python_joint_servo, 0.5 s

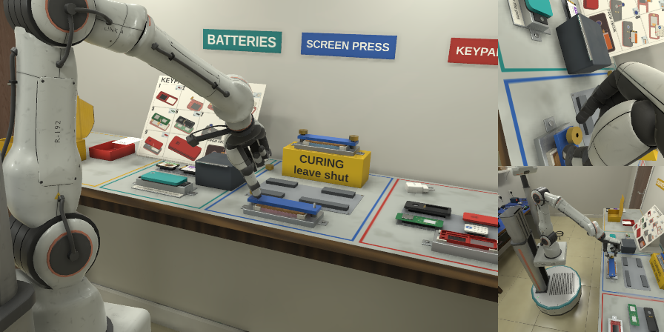R joints 28 -1 120 33 31 -100, 577 -208 62, 17 -34 -92, 91 42 1, 23, tips 22 36 176, 22 97 178, 9 63 101, -14 57 92, -31 57 81. Torso joints 382. Base. Camera -551 -468 463, 93 22 -29, 24 -97 2
arm.servo_j([0.492, -0.019, 2.098, 0.578, 0.549, -1.745])
arm.gripper.move(0.023)
arm.move_thumb(0.022, 0.036, 0.176)
arm.move_index(0.022, 0.097, 0.178)
arm.move_middle(0.009, 0.063, 0.101)
arm.move_ring(-0.014, 0.057, 0.092)
arm.move_little(-0.031, 0.057, 0.081)
torso.move(0.382)
base.move(0.000, 0.000, 0.000)

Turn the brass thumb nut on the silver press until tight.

arm.servo_j([0.588, 0.151, 1.869, 0.465, 0.957, -1.725])
arm.gripper.move(0.022)
arm.move_index(0.022, 0.096, 0.178)
arm.move_middle(0.009, 0.062, 0.105)
arm.move_ring(-0.014, 0.058, 0.093)
arm.move_little(-0.030, 0.056, 0.083)
